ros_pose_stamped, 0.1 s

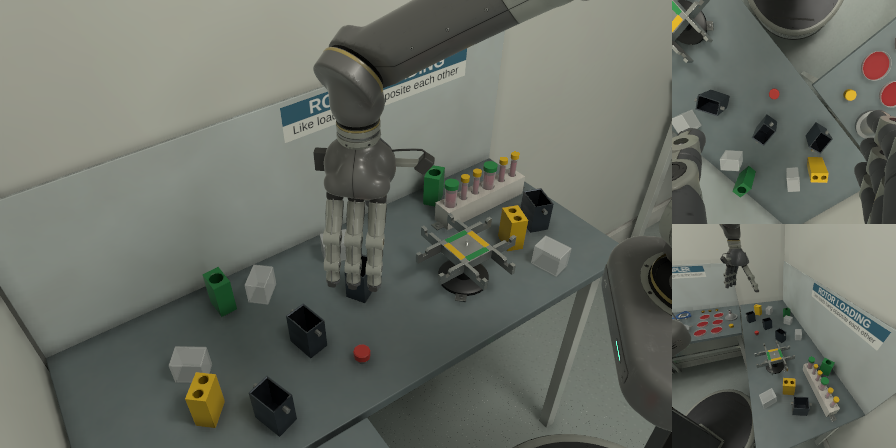R 530 -37 369, 0 0 -100, 0 100 0, 152, tips 0 -92 176, 30 90 178, 0 90 178, -30 90 178. Base. Camera 398 634 980, 19 -73 -65, -98 -20 -6
pose: {position: {x: 0.5305, y: -0.0374, z: 0.3689}, orientation: {x: 0.000, y: -1.000, z: 0.001, w: 0.000}}
gripper: {position: 0.1523}
thumb: {thumb_x: 0.0000, thumb_y: -0.0924, thumb_z: 0.1760}
index: {index_x: 0.0303, index_y: 0.0902, index_z: 0.1782}
middle: {middle_x: 0.0000, middle_y: 0.0902, middle_z: 0.1782}
ring: {ring_x: -0.0303, ring_y: 0.0902, ring_z: 0.1782}
base: {forward: 0.0000, left: 0.0000, turn_left: 0.000}

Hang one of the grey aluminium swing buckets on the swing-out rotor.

pose: {position: {x: 0.5301, y: -0.0385, z: 0.3690}, orientation: {x: 0.000, y: -1.000, z: 0.000, w: 0.000}}
index: {index_x: 0.0303, index_y: 0.0901, index_z: 0.1782}
middle: {middle_x: 0.0000, middle_y: 0.0901, middle_z: 0.1782}
ring: {ring_x: -0.0303, ring_y: 0.0901, ring_z: 0.1782}
base: {forward: 0.0048, left: 0.0001, turn_left: 0.032}
